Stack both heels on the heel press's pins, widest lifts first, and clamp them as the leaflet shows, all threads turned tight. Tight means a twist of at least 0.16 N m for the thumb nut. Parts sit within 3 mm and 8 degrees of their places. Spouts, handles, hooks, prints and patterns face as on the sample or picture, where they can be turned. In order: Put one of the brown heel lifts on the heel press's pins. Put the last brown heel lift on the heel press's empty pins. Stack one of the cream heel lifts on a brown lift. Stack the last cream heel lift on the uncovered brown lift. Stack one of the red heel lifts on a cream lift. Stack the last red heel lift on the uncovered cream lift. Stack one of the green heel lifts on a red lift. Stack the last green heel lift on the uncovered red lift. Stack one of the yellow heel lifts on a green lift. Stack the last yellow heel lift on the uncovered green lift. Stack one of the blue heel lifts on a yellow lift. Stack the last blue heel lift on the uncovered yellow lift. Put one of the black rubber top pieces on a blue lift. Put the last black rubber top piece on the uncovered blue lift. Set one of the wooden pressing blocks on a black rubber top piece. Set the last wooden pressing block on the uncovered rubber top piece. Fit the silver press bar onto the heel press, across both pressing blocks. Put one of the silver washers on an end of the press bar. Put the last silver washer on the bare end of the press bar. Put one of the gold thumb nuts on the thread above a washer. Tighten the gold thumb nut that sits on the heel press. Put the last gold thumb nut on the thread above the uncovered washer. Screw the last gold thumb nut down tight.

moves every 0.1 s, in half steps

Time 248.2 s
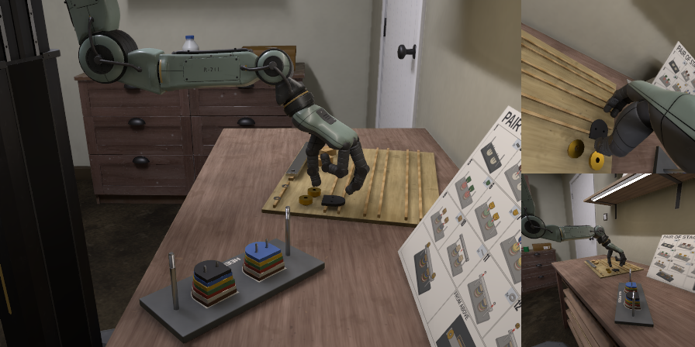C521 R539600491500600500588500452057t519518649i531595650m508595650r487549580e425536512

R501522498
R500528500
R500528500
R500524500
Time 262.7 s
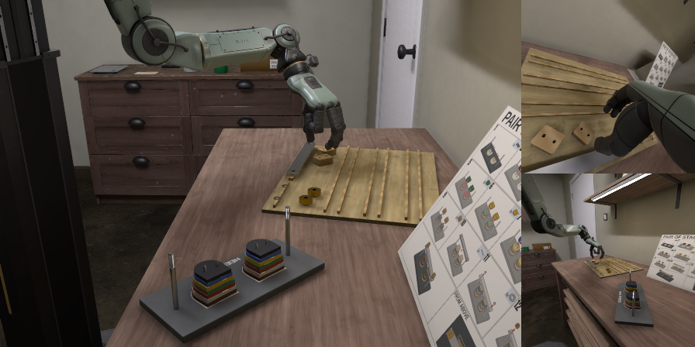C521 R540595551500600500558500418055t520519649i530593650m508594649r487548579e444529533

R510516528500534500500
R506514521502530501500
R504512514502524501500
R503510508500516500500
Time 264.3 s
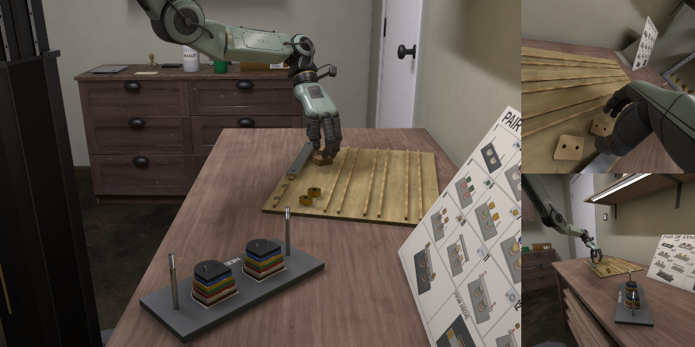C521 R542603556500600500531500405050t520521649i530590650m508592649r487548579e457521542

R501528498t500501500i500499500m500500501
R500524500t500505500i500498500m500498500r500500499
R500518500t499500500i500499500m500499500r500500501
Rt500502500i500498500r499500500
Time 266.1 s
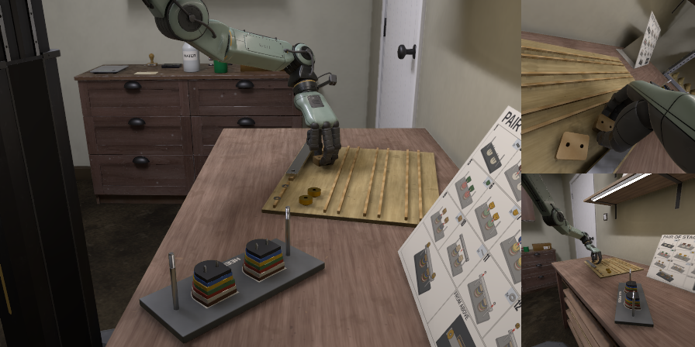C521 R542608556500600500531500405030t520531649i531579650m508581650r487548578e459519543

Rt501514497
Ri499494499r500500496
hold
Rr500500497
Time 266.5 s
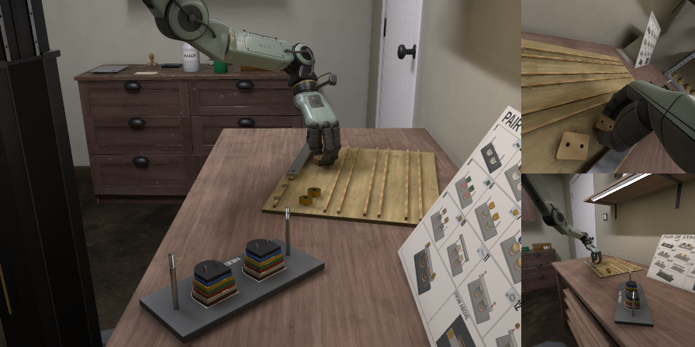C521 R542608556500600500531500405029t520532649i531579650m509581650r487548574e459519543

R500498500r500501497
R500488500
R498474499r500501497
R497466492501498498500
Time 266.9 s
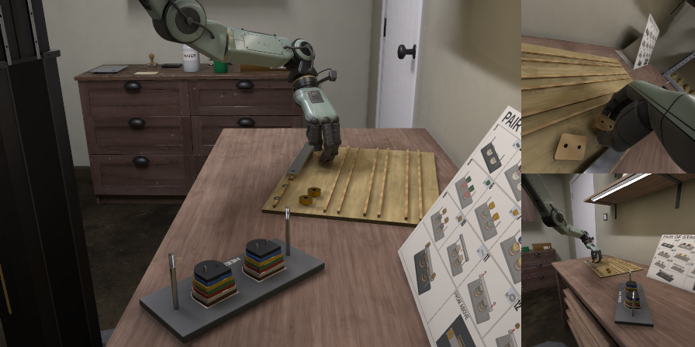C521 R542605556500600500531500405029t520532649i531579650m509581650r487549571e458520543

R493462481r500501497
R487464460500498500500
R482464439499496502500
R475468419499494502500t501512497r500502499
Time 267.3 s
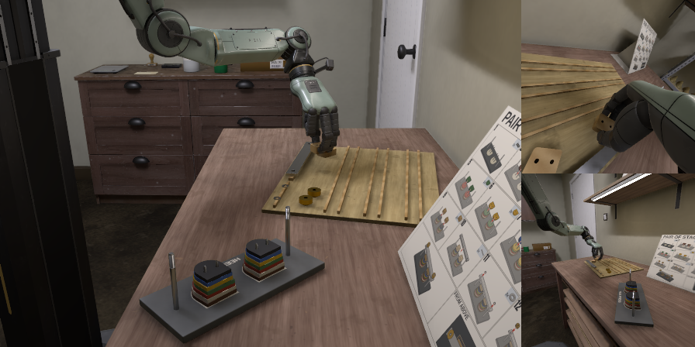C521 R538595546500600500534500406029t520532649i531579650m509581650r487550568e450526535

R470470407500492500500
R469474401498492499500
R468478400498494499500
R469480401500494500500
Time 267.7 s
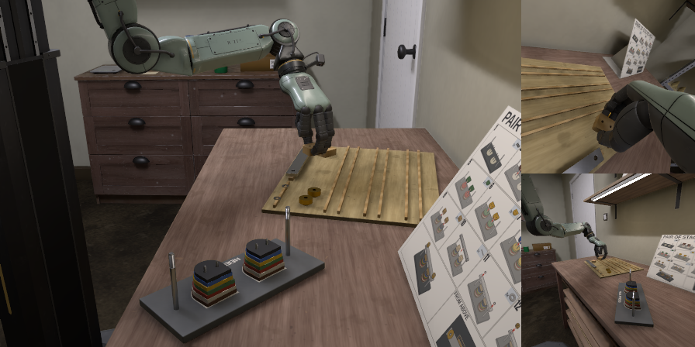C521 R532590524500600501539501408029t520532648i531579650m509581650r487552567e436533523

R469480401499492502500
R468482403497492500500
R468482403498494499500
R468482400498494499500
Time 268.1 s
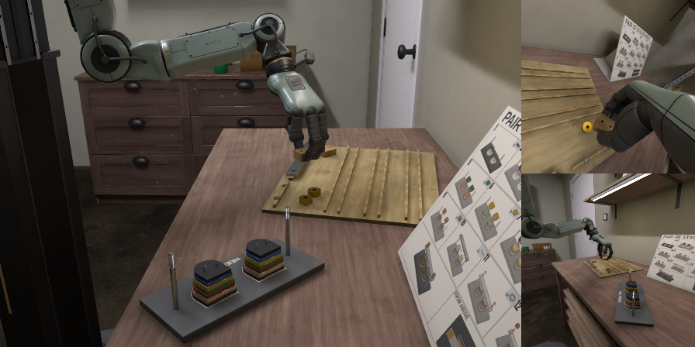C521 R525585502500600501545501410029t520532648i531579650m509581650r487552567e424536516

R468482400497492500500
R468482403497492500500
R468480403497494500500
R469480404497494500500
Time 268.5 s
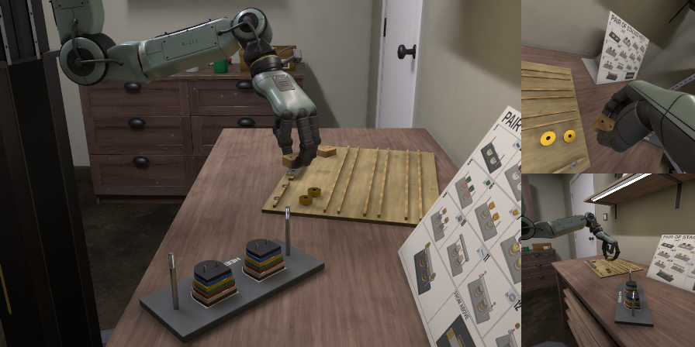C521 R518581480500600500550500413029t520532648i531579650m509581650r487552567e415537513

R469482401498494499500
R469482401498494499500
R468482403499494502500
R468486403499494502500
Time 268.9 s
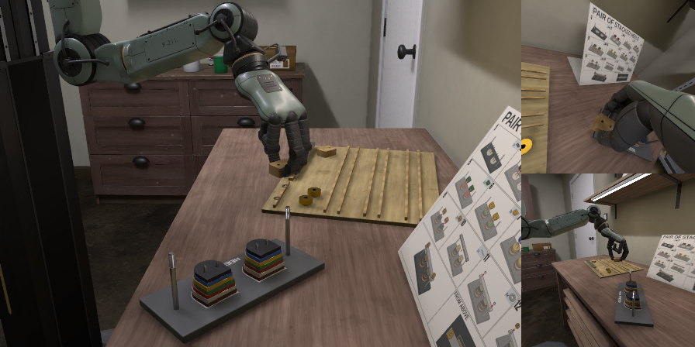C521 R511577458500600501554501416029t520532648i531579650m509581650r487552567e413537513

R469490401498492499500
R469498401497492500500
R469508404497494500500
R475524417497496500500
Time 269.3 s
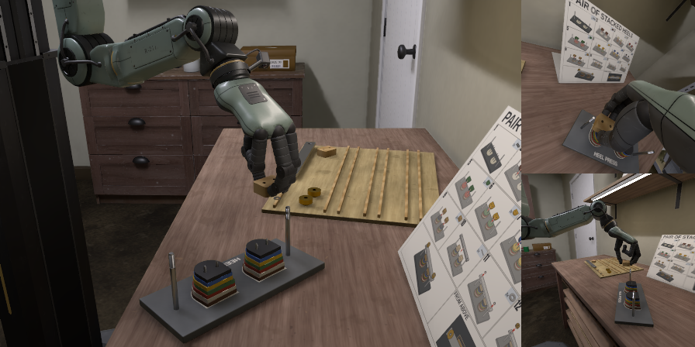C521 R504578436500600501559500419029t520532648i531579650m509581650r487552567e416537510

R479538433497496500500
R486546456
R491550474500498500500
R496540489
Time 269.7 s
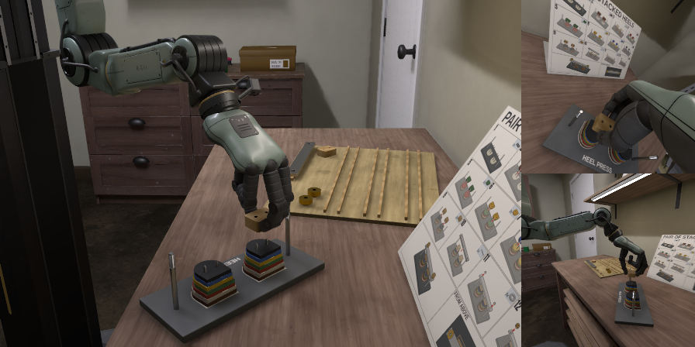C521 R501588427500600501561501421029t520532648i531579650m509581650r487552567e417536507

R500526497
R502514501
R502508501
hold
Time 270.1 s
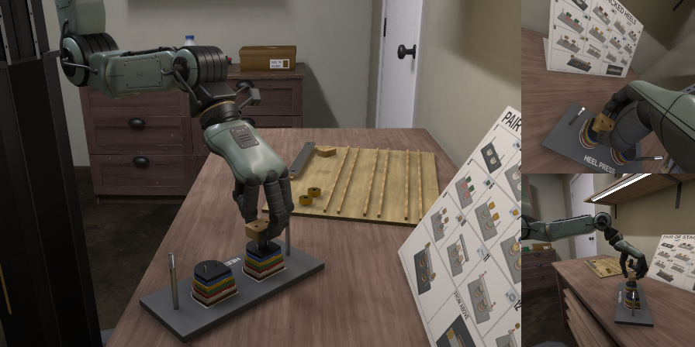C521 R502591426500600500561500421029t520532648i531579650m509581650r487552567e417536507

hold
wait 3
R497506500500502500500
R498512499
R500512500
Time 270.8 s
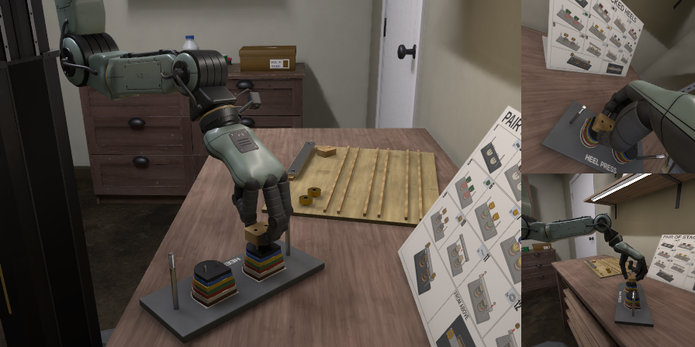C521 R501593426500600500560500420029t520532648i531579650m509581650r487552567e417536507

R500512500
R500514500
R500514500
R500508500
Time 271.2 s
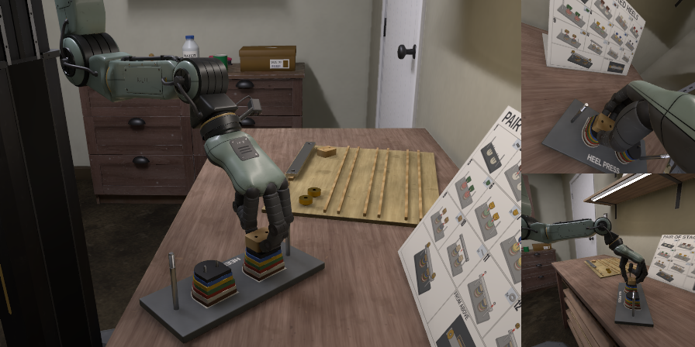C521 R501596426500600500560500420029t520532648i531579650m509581650r487552567e417536507

hold
hold
Rt500506499i500497499m500497499
Rt500501500i500499500m500499500
Rt500499500i500501500m500501500
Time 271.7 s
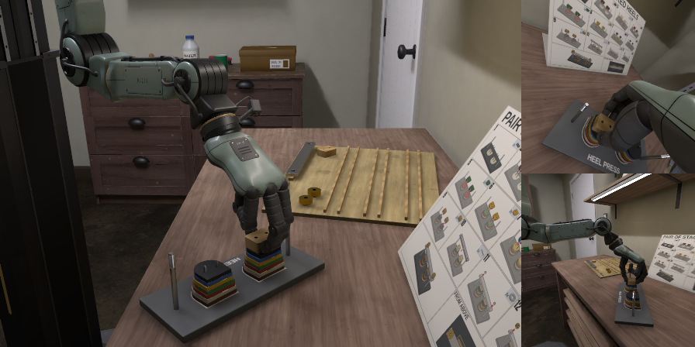C521 R501596426500600500560500420032t520530649i531580650m509582650r487552567e417536507

hold
Rt500499500i500501500m500501500
Ri500502500m500501500
Rt500495500i500505500m500505500r500500501
Ri500506500r500498505
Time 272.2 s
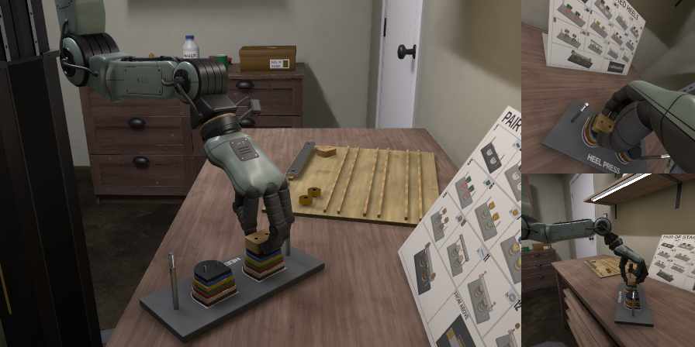C521 R501596426500600500560500420038t520527649i531584650m509585650r487552568e417536507

Rr500499506
Rt500499500r500499506
Rr500499506
Rr500498505
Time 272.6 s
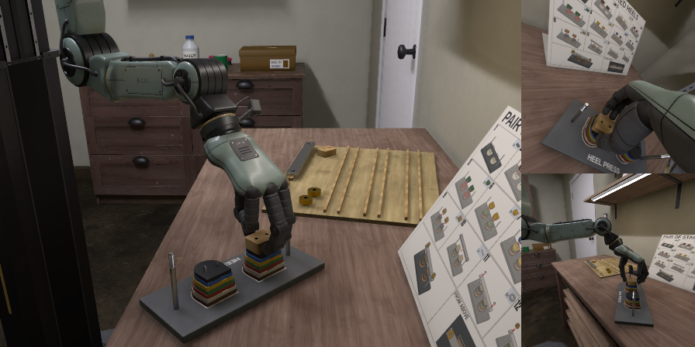C521 R501596426500600500560500420043t520525649i531587650m509587650r487550575e417536507

R500492500r500498505
R500480500
R500464503
R502448510
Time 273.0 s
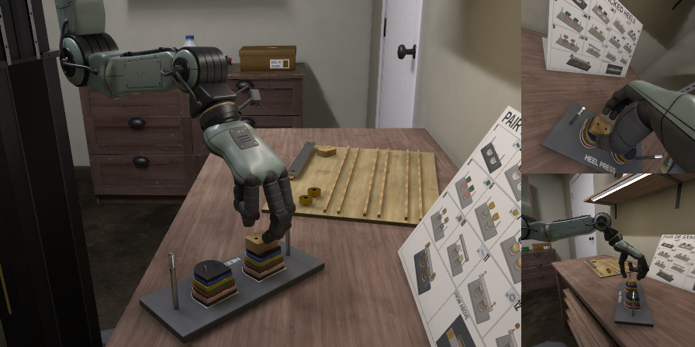C521 R501590427500600500560500420043t520525649i531587650m509587650r487548580e417536507

R509442524
R513446540500502500500
R518456561
R525466581
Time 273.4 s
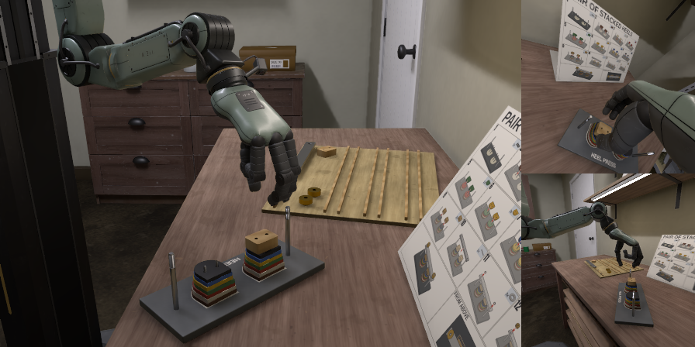C521 R505578438500600500559499420043t520525649i531587650m509587650r487548580e415537510

R530480593
R534492598
R534502598502502501500
R532508600
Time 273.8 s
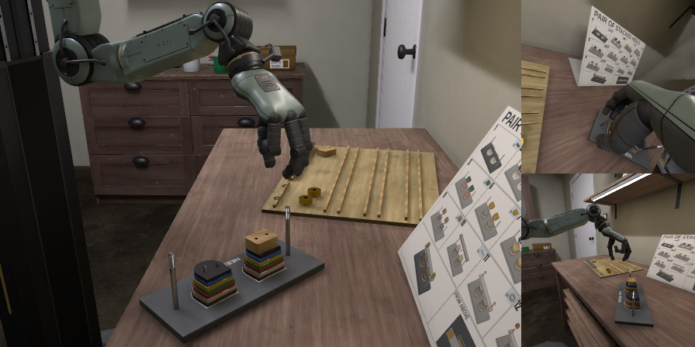C521 R512577460500600499559500419043t520525649i531587650m509587650r487548580e412537513

R534512601
R532514600501500498500
R532514600
R532514600503502500500
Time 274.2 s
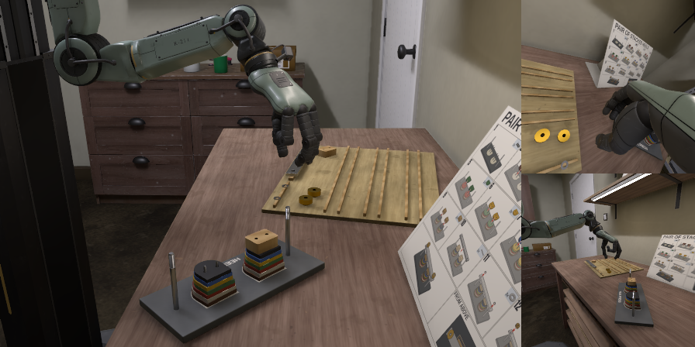C521 R518580482500600499558499419043t520525649i531587650m509587650r487548580e412537514

R535512600
R535514600
R532514600
R532514600
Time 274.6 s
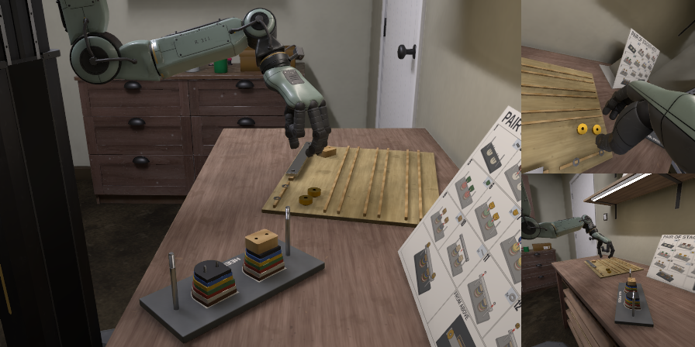C521 R526583505500600499557499418043t520525649i531587650m509587650r487548580e419536515

R532512600503502500500
R532512600
R532512600
R534512598
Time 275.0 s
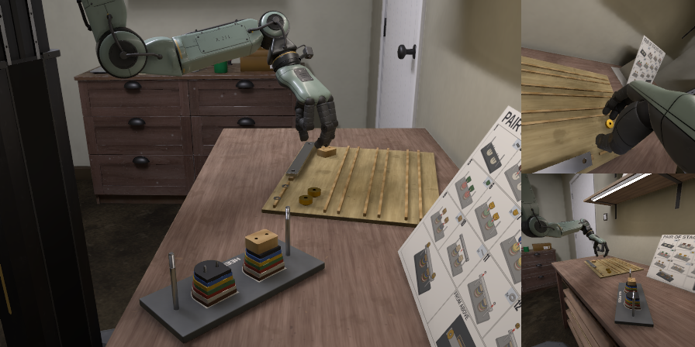C521 R533586527500600499556499417043t520525649i531587650m509587650r487548580e429535520

R534512598502500501500
R532514600
R531514599
R531516599501502498500
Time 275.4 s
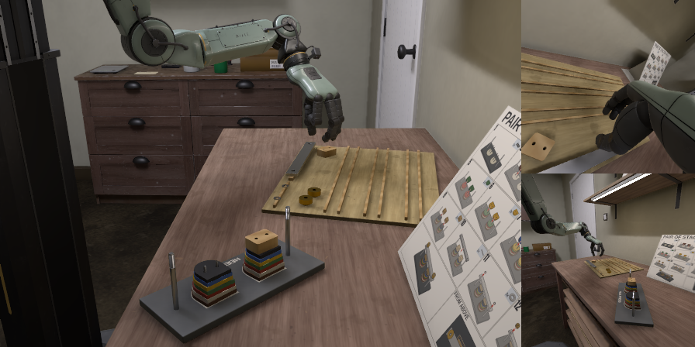C521 R540589550500600499556499417043t520525649i531587650m509587650r487548580e442530531

R531518596
R530520590
R527524579
R521528567
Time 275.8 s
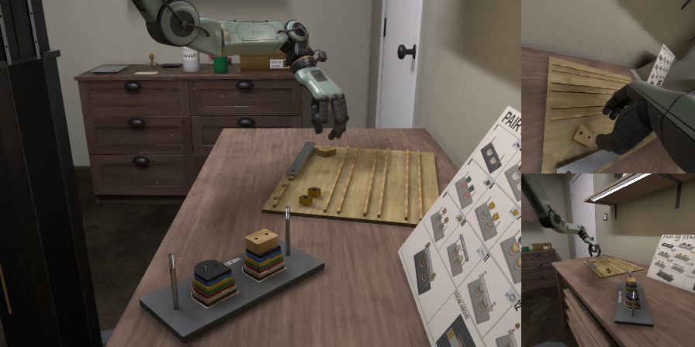C521 R546594569500600499555499417043t520525649i531587650m509587650r487548580e454522544

R515528547502502501500
R507522525
R503514508
R502508501
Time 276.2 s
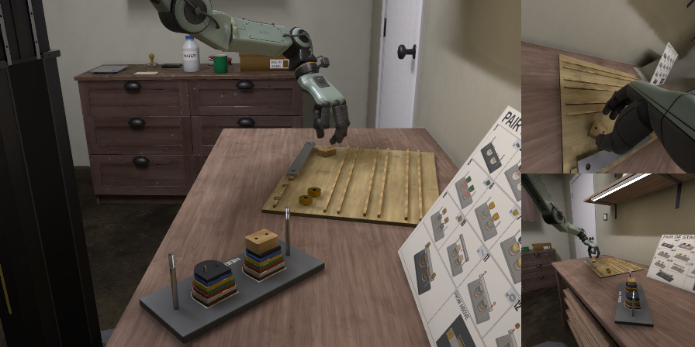C521 R547599574500600499554500416043t520525649i531587650m509587650r487548580e460516550

R500504500
hold
hold
hold
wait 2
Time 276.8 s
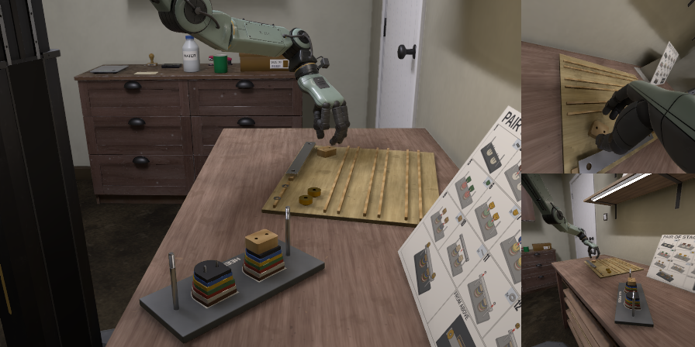C521 R547599574500600500554500416043t520525649i531587650m509587650r487548580e461516550

R500510500
R500522500
R500528500500498500500
R500528500
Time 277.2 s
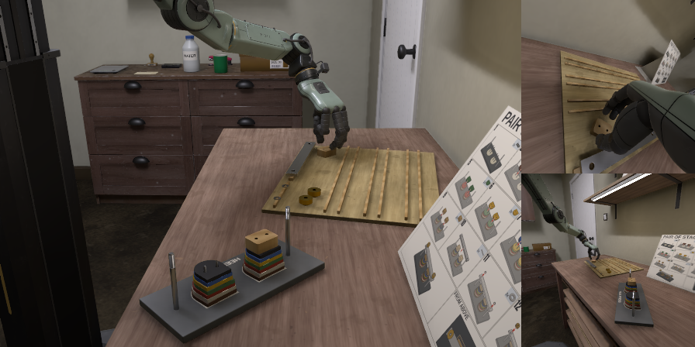C521 R547603574500600500555500416043t520525649i531587650m509587650r487548580e462514551

R501524498
R500518500
hold
hold
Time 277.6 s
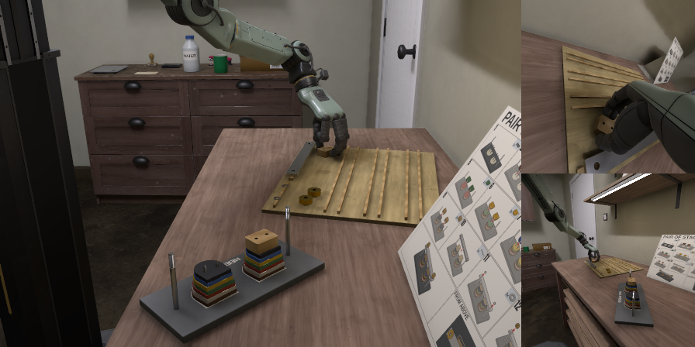C521 R547607574500600500555500417043t520525649i531587650m509587650r487548580e464512553

hold
hold
Rt500504500i500496500m499496500
Rt500505500i500494500m499494500
Rt500505500i500494500
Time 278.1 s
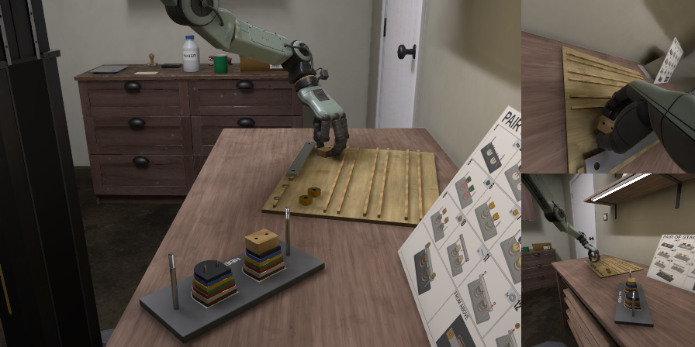C521 R547607574500600500555500417037t520528649i531584650m508584650r487548580e464512553

Rt500504500i500494500m500494500
Rt500504500i500494500m500494500
Rt499499500i500494500m500499500
Rt500505499i499498499m500498499r500500499
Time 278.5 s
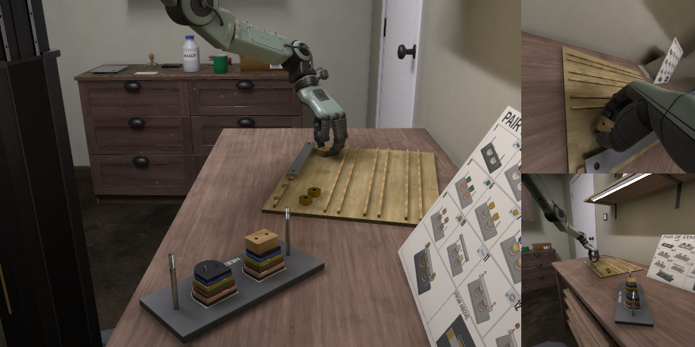C521 R547607574500600500555500417031t520529649i531578651m508580651r487548580e464512553

Rt501511498i499497499m500497498r500500497
Rt502516496i499496498m500494497r500500496
Rt501514497
Rt501514497i499493498m500493498r500500496
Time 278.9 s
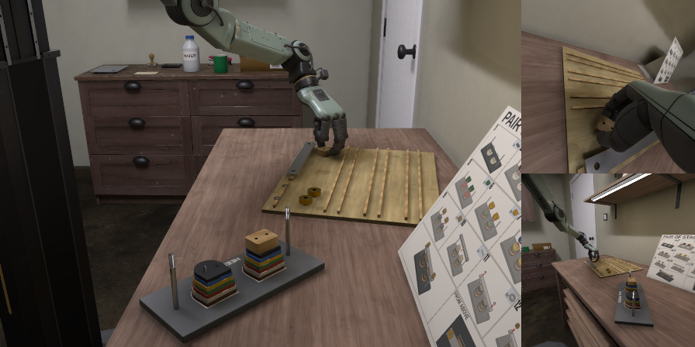C521 R547607574500600500555500417029t520531649i531579650m508580650r487548576e464512553

Ri499492498
Rr500500497
Rr500501497
hold
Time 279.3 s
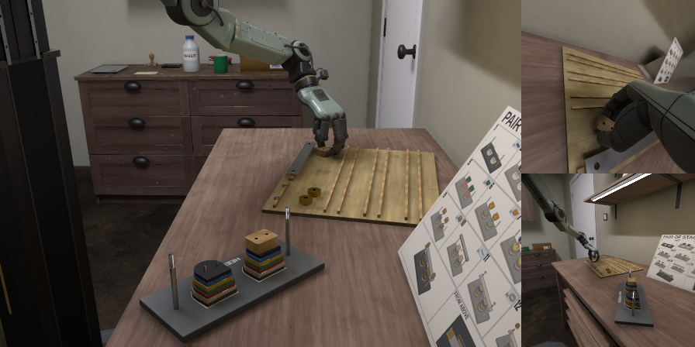C521 R547607574500600500555500417029t520531649i531579650m508580650r487549572e464512553

R501494498r500501497
R501480498
R497470495r500501497
R493466486
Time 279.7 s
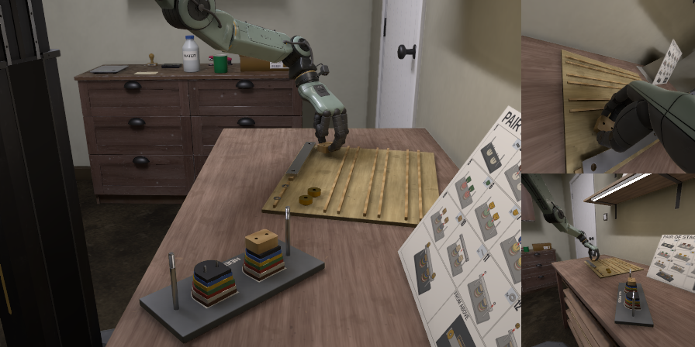C521 R547603574500600500555500417029t520531649i531579650m508580650r487550569e462515551

R488468471
R480472453r499502499
R473476437
R468480419500498500500
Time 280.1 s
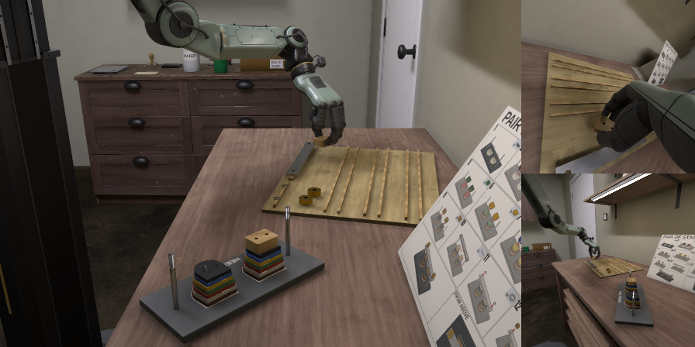C521 R544597567500600500555500417029t520531649i531579650m508580650r486551567e452524541

R464484407
R461488402
R459490398500498500500
R459492398
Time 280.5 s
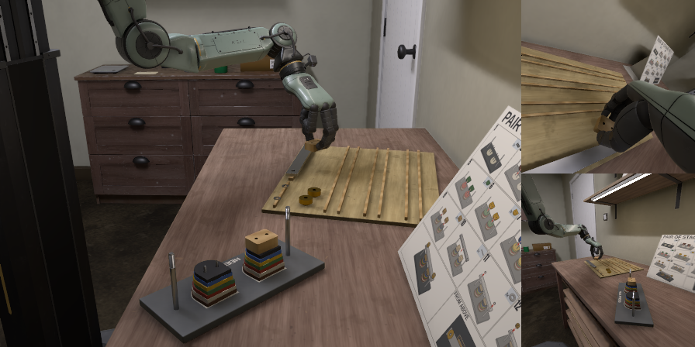C521 R535593543500600501557501418029t520531649i531579650m508580650r486552567e437532527

R459492398
R459494398497498500500
R459494401
R459494401
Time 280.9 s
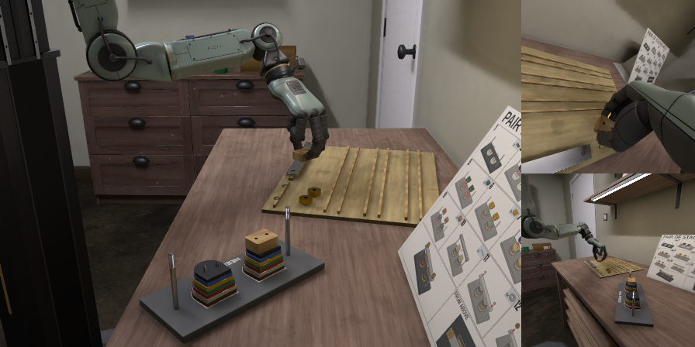C521 R526592521500600501558500418029t520531649i531579650m508580650r486552567e423536518

R461494399
R459492401498498499500
R459492401
R459492401497498500500
